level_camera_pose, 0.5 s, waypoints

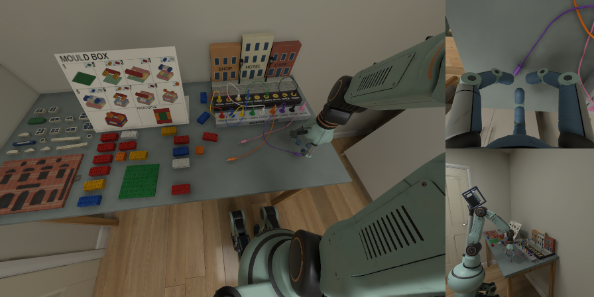R 309 496 289, 0 100 -1, 31 1 95, 23, tips 0 -19 133, 17 9 133, -17 10 132. Base. Camera 552, 0 87 50, 100 0 0
R577624322500600499531501595023t500500500i500500500m500500500 B500500500

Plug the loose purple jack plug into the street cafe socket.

R577639323500600499532501595023
